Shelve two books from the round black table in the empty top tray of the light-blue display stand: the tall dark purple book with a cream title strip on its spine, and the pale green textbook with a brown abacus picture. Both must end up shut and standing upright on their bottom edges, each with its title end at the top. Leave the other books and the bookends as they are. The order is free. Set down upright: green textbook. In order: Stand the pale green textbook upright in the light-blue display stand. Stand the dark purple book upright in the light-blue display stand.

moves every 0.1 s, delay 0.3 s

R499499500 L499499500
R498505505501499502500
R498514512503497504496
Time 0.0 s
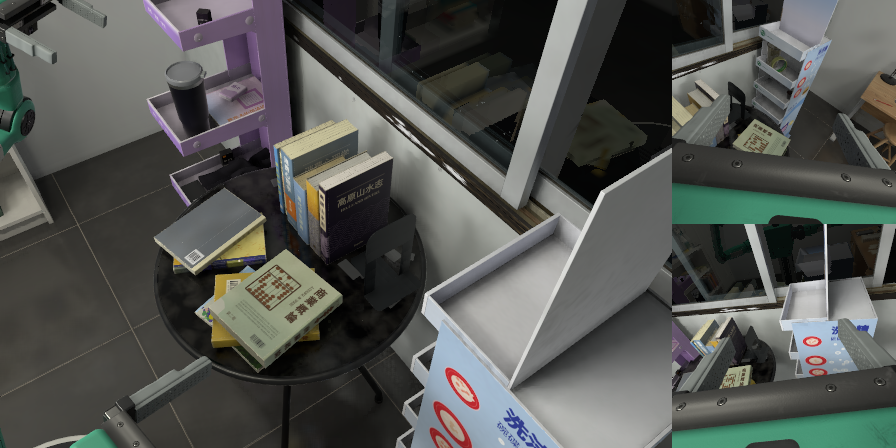C549 R482619301567524570572503430110e436679206 L402624452587534465465495406110e327690492

R499525522506495506500
R500533529509494509497
R500538534510493511500
R499539535510492511500
R499541536510492511500
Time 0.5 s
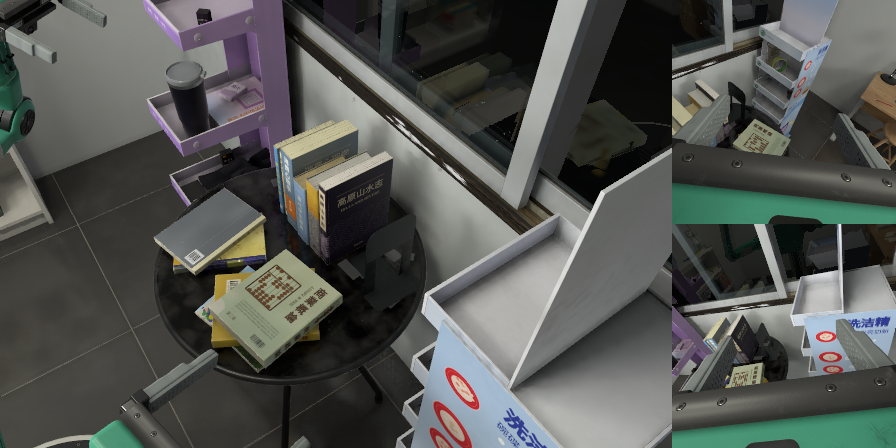C549 R482627309561524575575513435103e438683207 L402624452587535465465495406110e327690492

R499540535510492511495
R499540535509492511500
R499540535509492511497
R499539535510493512500e503519506
R499539535510493512497e503514507
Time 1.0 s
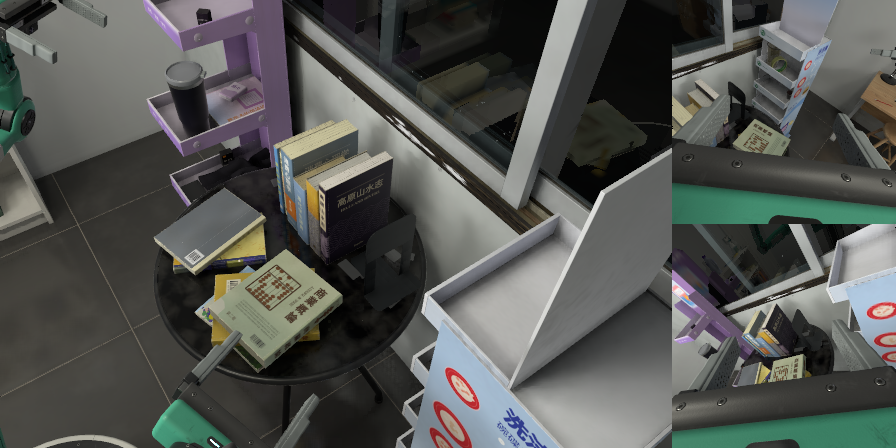C549 R483649328545520587577540451098e445700213 L402624452587535465465495406110e327690492

R499539535508493511500e506515509
R500539534507494512497e511524518
R501539535506494512500
R502539535505495512497
R501539536504495512500
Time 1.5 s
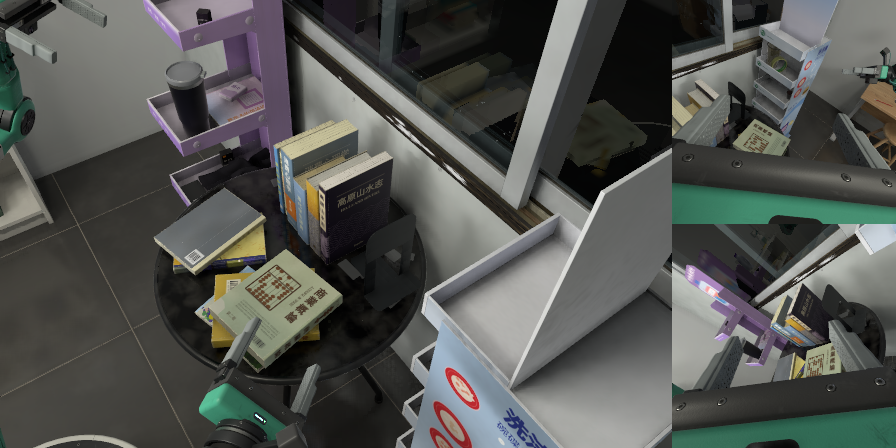C549 R484671348529513595571563470089e448710217 L402624452587535465465495406110e327690492

R501539536502496513497 L498499499
R502539536501496513500
R502539536500496513497
R502539536498497513500
R503538535497497513496
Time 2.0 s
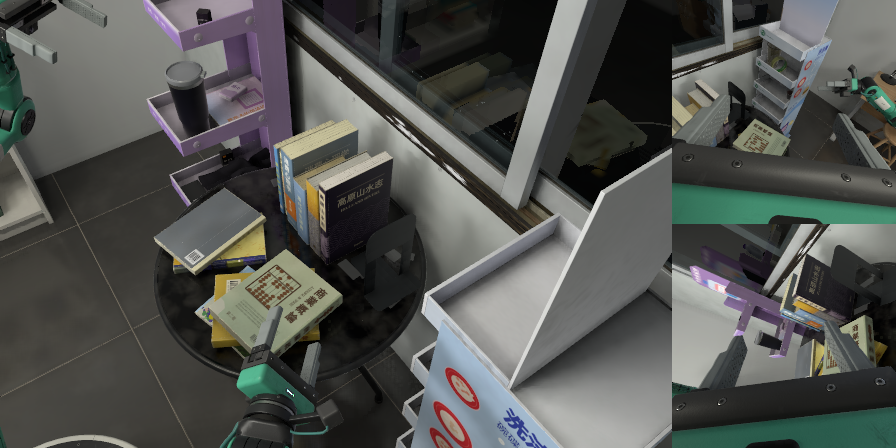C549 R486693368517511598556581481083e454730233 L402624452587535465465495406110e327690492

R503539536496497513500
R503539536496498513497
R504538535496498513500
R504539535496497513500
R507540534497497513500
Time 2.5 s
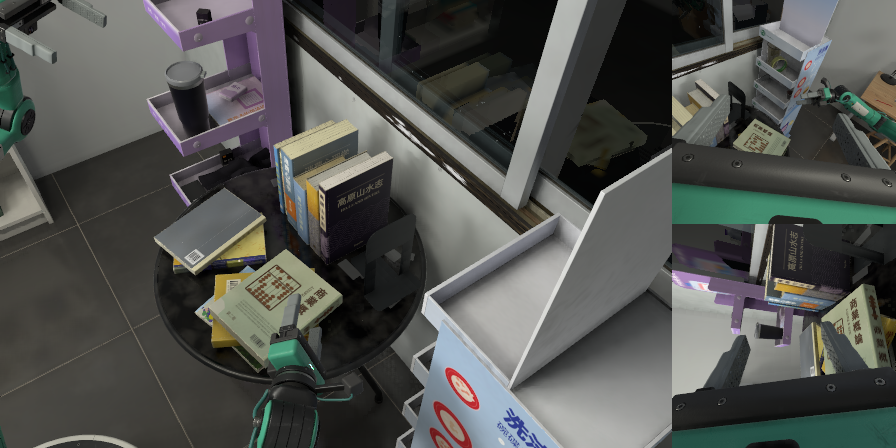C549 R488715388507518598536591481073e457745252 L402624452587535465465495406110e327690492

R510540531498497512496
R513541528499497510500
R516541526501497509500
R518540523502497508500
R520539520503498507500
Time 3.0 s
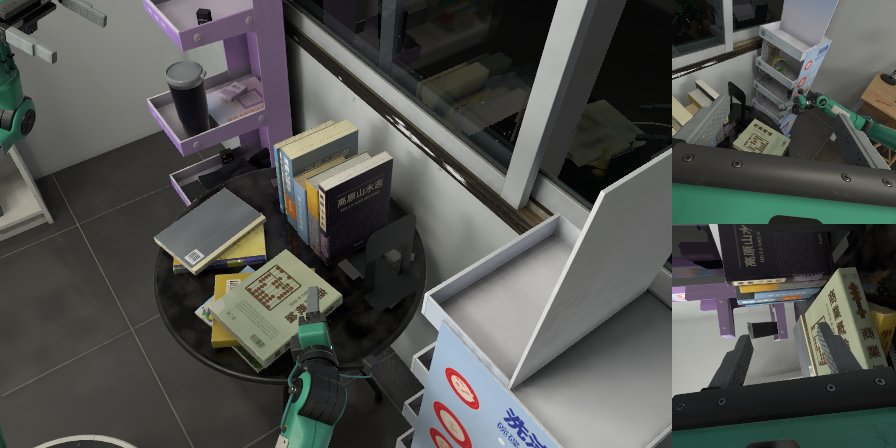C549 R492737407497523597515596477069e458753271 L402624452587535465465495406110e327690492

R519532516503498505500
R514523511502498503500
R508512505
R502504501
R500500499500501500500
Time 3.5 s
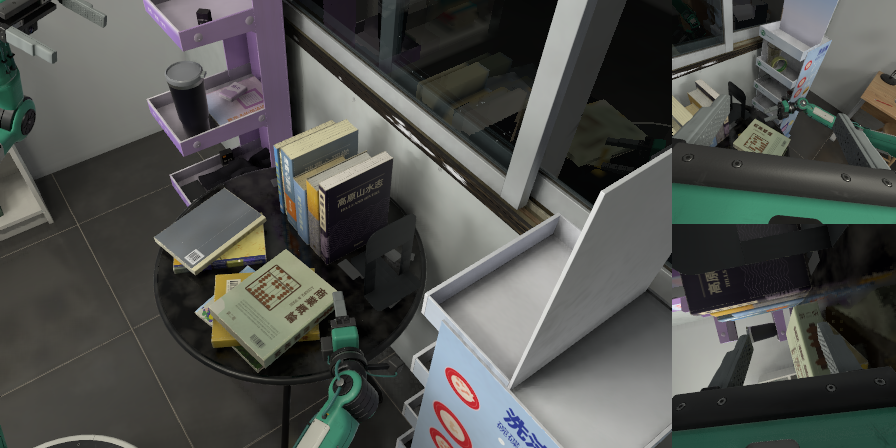C549 R502758418488518598503598482069e453761289 L402624453587535465465495406110e327690492

R500499499
hold
hold
hold
R500498498
hold
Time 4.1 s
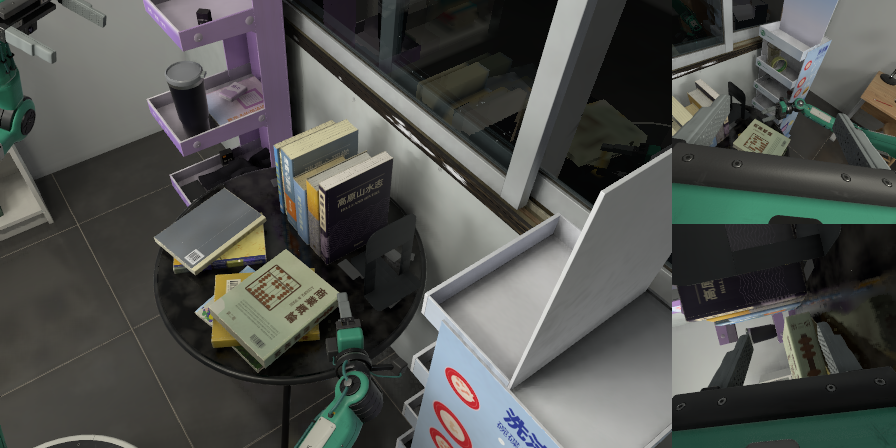C549 R504760419488518598502598482069e453761292 L401624452587534465465495406110e327690492

hold
R500499500501500500500
R501503507503498501500
R502508515506497501500
R501509520507496501500
R498508520507495501500
